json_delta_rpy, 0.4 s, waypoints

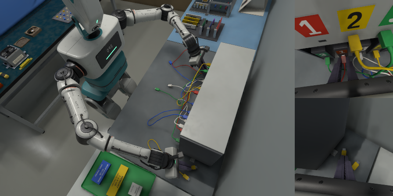R 721 -307 19, 52 24 -82, 43 -90 0, 2. L 615 270 62, 50 0 -87, 0 -100 0, 16. Base. Camera 712 -481 968, -34 41 -85, 88 46 -13

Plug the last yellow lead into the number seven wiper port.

{"right": {"position": {"x": 0.2, "y": 0.0, "z": -2.4}, "rotation": {"roll": 0.1, "pitch": 0.2, "yaw": 0.1}, "grip": 0.00}, "left": {"position": {"x": 13.6, "y": -0.7, "z": 2.4}, "rotation": {"roll": 0.2, "pitch": 4.6, "yaw": 0.4}, "grip": 0.00}, "base": {"forward": -0.6, "left": 0.1, "turn_left": 0.1}}
